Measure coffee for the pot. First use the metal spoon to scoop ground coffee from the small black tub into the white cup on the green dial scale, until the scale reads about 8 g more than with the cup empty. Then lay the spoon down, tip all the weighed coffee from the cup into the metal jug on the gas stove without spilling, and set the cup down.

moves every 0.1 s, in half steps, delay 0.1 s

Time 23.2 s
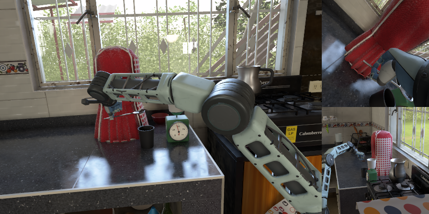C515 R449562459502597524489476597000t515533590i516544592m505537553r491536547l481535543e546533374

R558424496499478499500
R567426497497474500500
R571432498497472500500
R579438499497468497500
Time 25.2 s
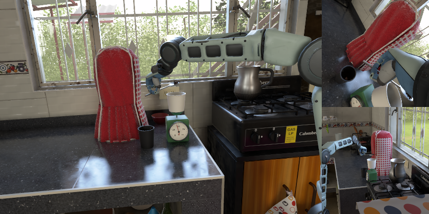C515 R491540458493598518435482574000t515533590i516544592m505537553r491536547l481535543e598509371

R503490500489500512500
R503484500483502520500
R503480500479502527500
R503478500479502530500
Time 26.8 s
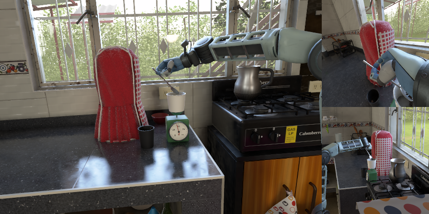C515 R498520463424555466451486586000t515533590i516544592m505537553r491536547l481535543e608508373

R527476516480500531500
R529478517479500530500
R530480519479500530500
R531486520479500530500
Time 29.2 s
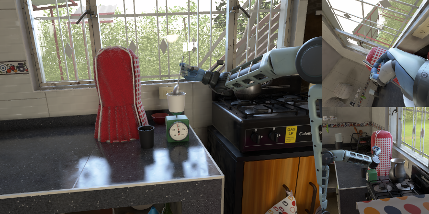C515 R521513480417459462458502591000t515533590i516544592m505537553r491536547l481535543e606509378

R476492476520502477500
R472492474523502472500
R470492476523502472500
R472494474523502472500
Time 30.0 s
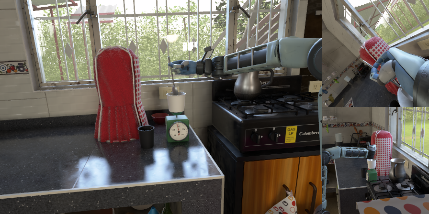C515 R508514470410511458457490590000t515533590i516544592m505537553r491536547l481535543e609508374

R474506477521500470500
R474508477521500470500
R474512477521500470500
R476514479521500470500
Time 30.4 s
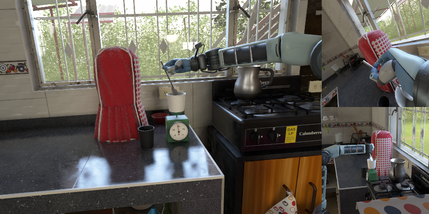C515 R502517466415537462454485588000t515533590i516544592m505537553r491536547l481535543e609508372

R477518480521500470500
R477518480523500469500
R478518482523500469500
R481516482523500469500
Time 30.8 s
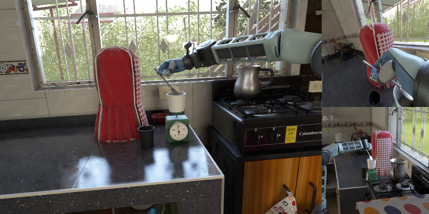C515 R496523462427561471451482585000t515533590i516544592m505537553r491536547l481535543e608508372

R484514485521500470500
R484512485521500470500
R485510486523500469500
R485508486521500470500
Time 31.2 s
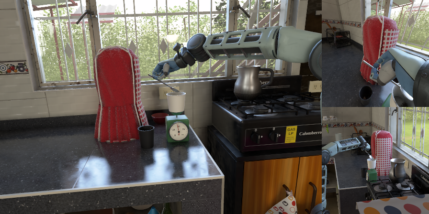C515 R493526459443580482446480582000t515533590i516544592m505537553r491536547l481535543e606508372

R479502489520504474500
R465496491514508480500
R447494491509516486500
R432496493506522495500
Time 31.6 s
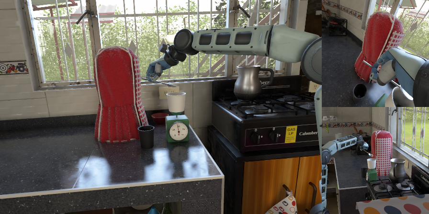C515 R485527458456590495449480583000t515533590i516544592m505537553r491536547l481535543e599509373

R417506494501526501500
R410520495498530504500
R410540495498532507500
R417554494498530507500
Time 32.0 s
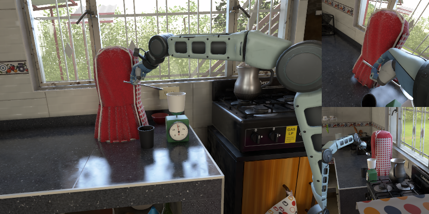C515 R466532458454589504468479592000t515533590i516544592m505537553r491536547l481535543e583513374

R422566494498528507500
R432574496500526506500
R448570496500520506500
R461562495500514506500
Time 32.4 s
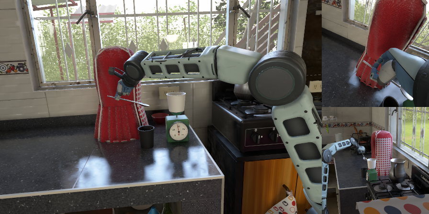C515 R450548457452587512486479597000t515533590i516544592m505537553r491536547l481535543e567519371

R476544497500510503500
R485530498501508501500
hold
R500502497
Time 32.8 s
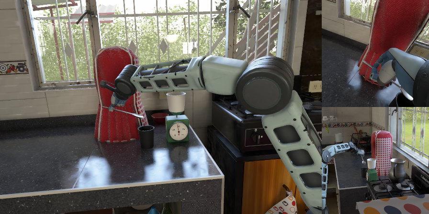C515 R446555457451586515492479597000t515533590i516544592m505537553r491536547l481535543e562522369

Ri507476473
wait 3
R503496500
R504496502
hold
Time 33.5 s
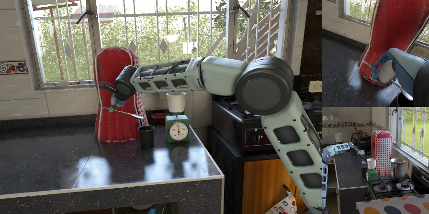C515 R446555457451586515492479597000t515533590i516544592m505537553r491536547l481535543e562522369

hold
hold
R507494499498498507500
R514490498496498514500
R523486498494498524500
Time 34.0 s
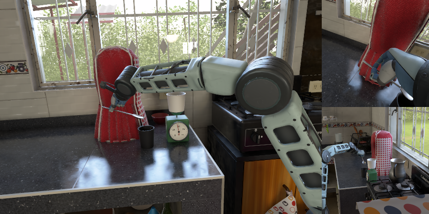C515 R447555457448584514492479598000t515533590i516544592m505537553r491536547l481535543e564520369

R527484497495496531500
R530482497495496534500
R530482497494496535500
R531484499494496538500
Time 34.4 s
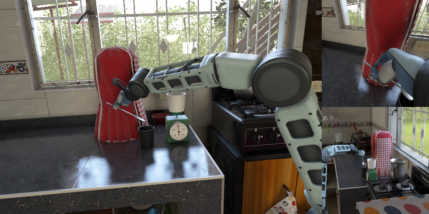C515 R451551457430570509494482598000t515533590i516544592m505537553r491536547l481535543e574516367

R531484499494496538500
R530484497494496535500
R531484499494496535500
R530492500495496537500
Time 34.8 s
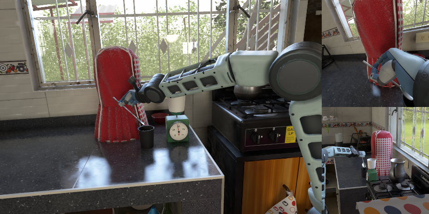C515 R457548457413549504496485599000t515533590i516544592m505537553r491536547l481535543e581513365

R534498502495498537500
R537508502494498535500e505498485
R542514505492500536500
R541520506494500535500
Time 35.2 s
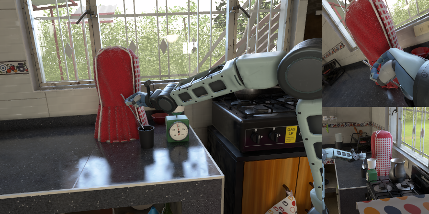C515 R464548457403523500498488599000t515533590i516544592m505537553r491536547l481535543e583513362

R538524506494500532500
R528530504496500525500
R520536501496500517500
R514542501498500510500
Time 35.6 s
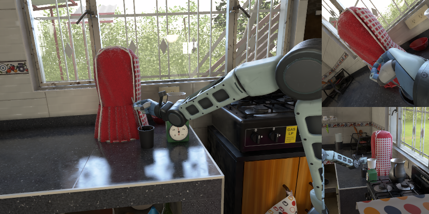C515 R470554458400502500500492600000t515533590i516544592m505537553r491536547l481535543e580513362

R508542500500500506500
R501534499500500497500
R496524498504500486500
R492514497504500478500e495502491
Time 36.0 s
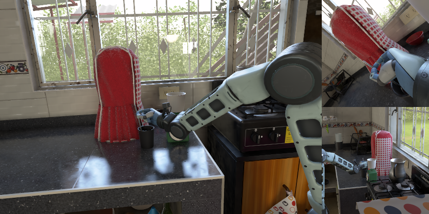C515 R471562459400501500500492600000t515533590i516544592m505537553r491536547l481535543e576515363

R488510495504500472500
R490508495506500471500
R492512497507500469500
R493512498506500471500
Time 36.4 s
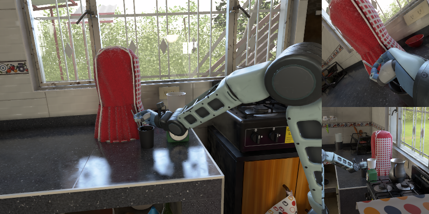C515 R469566458402522500498488599000t515533590i516544592m505537553r491536547l481535543e576515361

R492508497506500471500
R488498495506500471500
R482492495506500471500
R480490496504500472500
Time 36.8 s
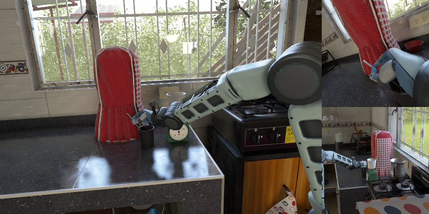C515 R466568457410543502495485599000t515533590i516544592m505537553r491536547l481535543e577515361

R479490495506500471500
R479492495506500471500
R479494495506500471500
R482496495506500471500
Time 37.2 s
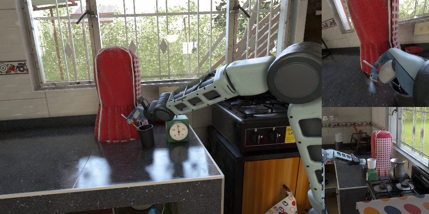C515 R461568457421562504491483598000t515533590i516544592m505537553r491536547l481535543e577515365

R482500495506500471500
R483504493506500471500
R483506493506498471500
R485506495506498471500
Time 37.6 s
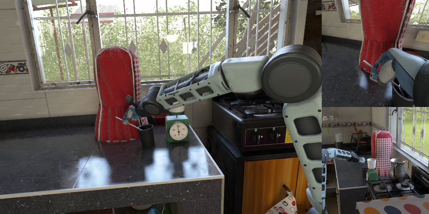C515 R457569456437577507487481597000t515533590i516544592m505537553r491536547l481535543e574516368

R486506496506500468500t502522486i507476472
R488502495506500471500e474512513
R486500494506500471500
R486496496507500469500
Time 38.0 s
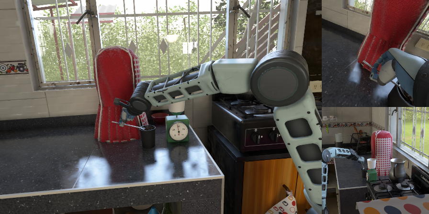C515 R454571455456589510482480596000t515533590i516544592m505537553r491536547l481535543e568519371

R482492495508500466500
R480486496506500465500
R476486494506500468500
R482488495506500473500
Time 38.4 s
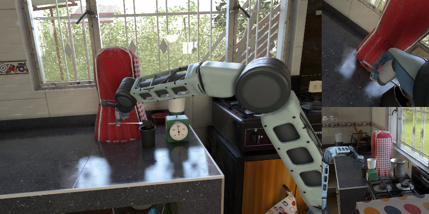C515 R450570455480597515477481595000t515533591i516544592m505537553r491536547l481535543e558524372

R490488495504500483500
R497490497502500493500
R500496497500500497500
hold
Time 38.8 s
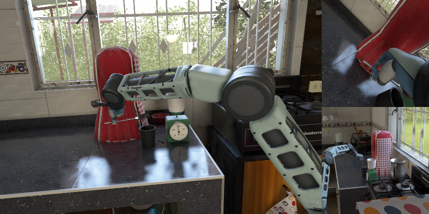C515 R449569454491598517475481595000t515533591i516544592m505537553r491536547l481535543e554526373

hold
hold
hold
hold
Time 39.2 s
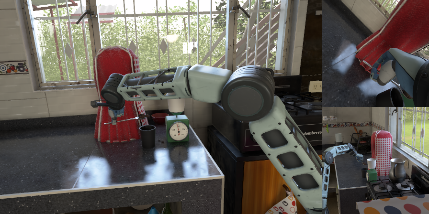C515 R448569454491598517475482595000t515533591i516544592m505537553r491536547l481535543e554526373

hold
hold
hold
hold
